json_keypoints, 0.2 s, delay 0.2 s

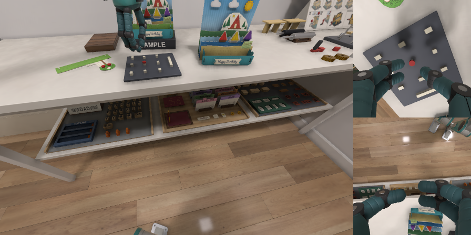R 436 -216 275, 0 0 -100, -48 88 0, 17, tips 0 -18 129, 12 16 131, -12 16 131. L 553 279 76, 0 0 -100, 100 -2 0, 24, tips 0 21 146, 12 -20 147, -12 -20 146. Base. Head 18 50. Camera 181 24 218, 61 20 -77, 31 -95 0
{"right": {"points": [435.5, -215.0, 395.3, 444.3, -231.6, 275.3, 426.9, -199.5, 275.2], "thumb": [0.0, -17.5, 129.3], "index": [11.5, 16.1, 131.0], "middle": [-11.5, 16.2, 130.5]}, "left": {"points": [552.6, 279.2, 196.2, 575.0, 278.4, 76.3, 531.3, 279.2, 76.1], "thumb": [0.0, 21.1, 145.8], "index": [11.5, -19.8, 146.6], "middle": [-11.5, -19.7, 146.3]}, "base": [0.0, 0.0, 0.000], "head": [0.318, 0.874]}

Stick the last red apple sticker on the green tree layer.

{"right": {"points": [435.7, -214.8, 395.3, 444.4, -231.4, 275.3, 426.9, -199.3, 275.2], "thumb": [0.0, -17.0, 130.1], "index": [11.5, 16.5, 131.3], "middle": [-11.5, 16.0, 130.4]}, "left": {"points": [552.8, 278.2, 154.9, 575.2, 277.6, 35.0, 531.4, 278.0, 34.8], "index": [11.5, -19.9, 146.5], "middle": [-11.5, -19.9, 146.3]}, "base": [0.1, 0.0, 0.000]}
